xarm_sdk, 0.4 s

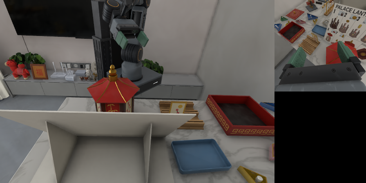R 323 -208 315, 88 -4 -47, 0 -100 9, 94. Base. Camera 744 -574 462, -61 56 -56, 66 75 4
arm.set_servo_cartesian([322.7, -208.2, 314.6, 169.6, -61.4, 9.4])
arm.set_gripper_position(850)
base.move(0.0, 0.0, 0.0)

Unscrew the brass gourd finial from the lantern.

arm.set_servo_cartesian([313.8, -229.1, 313.4, 173.4, -57.4, 3.6])
arm.set_gripper_position(543)
